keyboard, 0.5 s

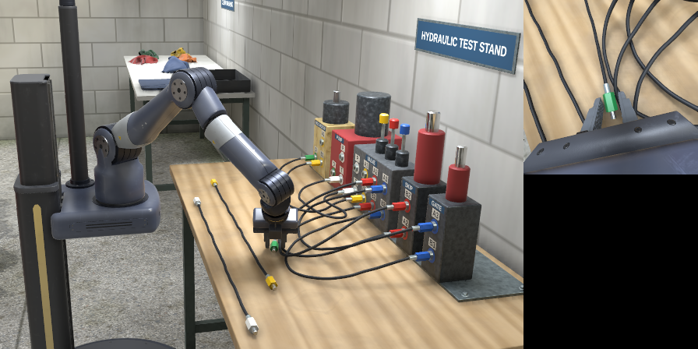R 49 672 1514, 3 86 51, 100 -1 -3, 30. Base. Camera 694, 1 30 95, 100 -2 0

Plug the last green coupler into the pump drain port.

> d1 s1 x30
